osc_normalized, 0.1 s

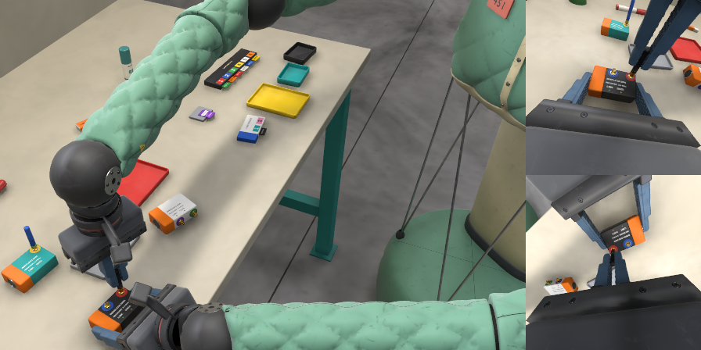R 1019 102 68, -1 1 -100, 95 31 -1, 7. L 1031 136 19, 45 -78 -44, -87 -50 0, 74. Camera 1069 692 761, -34 -66 -67, -89 46 0

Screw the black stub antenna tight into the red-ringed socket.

[0.004, -0.004, 0.001, 0.002, 0.007, -0.324, 0.99, 0.000, 0.000, 0.000, 0.000, 0.000, 0.000, -0.17]
